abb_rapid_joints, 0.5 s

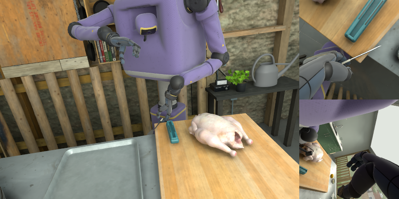R joints 75 27 -93 116 42 -20 -3, 369 87 1288, 46 50 -73, -31 86 40, 55, tips 17 5 105, 26 76 106, 7 76 106. L joints -22 13 -20 108 23 -60 138, 267 114 967, 47 -78 -42, 22 -35 91, 19, tips 22 -55 94, 26 -89 107, 7 -89 107. Torso joints 637. Camera 967 707 1448, -69 -61 -39, -62 77 -11
T_ROB_R: MoveAbsJ [74.6,27.5,-93.2,116.3,41.8,-20.0,-2.7], vmax, fine, tool0;
T_ROB_R: g_MoveTo 55.0;
T_ROB_R: Set_thumb [16.8,4.9,105.5];
T_ROB_R: Set_index [26.3,75.5,106.4];
T_ROB_R: Set_middle [7.2,75.5,106.5];
T_ROB_L: MoveAbsJ [-22.2,13.0,-20.0,107.9,22.7,-60.3,138.3], vmax, fine, tool0;
T_ROB_L: g_MoveTo 18.7;
T_ROB_L: Set_thumb [22.0,-54.7,93.7];
T_ROB_L: Set_index [26.3,-88.9,106.5];
T_ROB_L: Set_middle [7.2,-88.9,106.5];
Set_torso [637.2];

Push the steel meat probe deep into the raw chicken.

T_ROB_R: MoveAbsJ [74.5,27.5,-93.2,116.2,41.8,-20.0,-2.7], vmax, fine, tool0;
T_ROB_R: g_MoveTo 54.7;
T_ROB_R: Set_thumb [17.0,5.2,105.2];
T_ROB_R: Set_index [26.3,75.9,106.2];
T_ROB_R: Set_middle [7.2,76.1,106.7];
T_ROB_L: MoveAbsJ [-21.2,17.6,-21.0,108.4,27.8,-60.9,135.2], vmax, fine, tool0;
T_ROB_L: g_MoveTo 22.3;
T_ROB_L: Set_thumb [22.0,-52.2,94.9];
T_ROB_L: Set_index [26.3,-89.2,106.5];
T_ROB_L: Set_middle [7.2,-89.2,106.5];
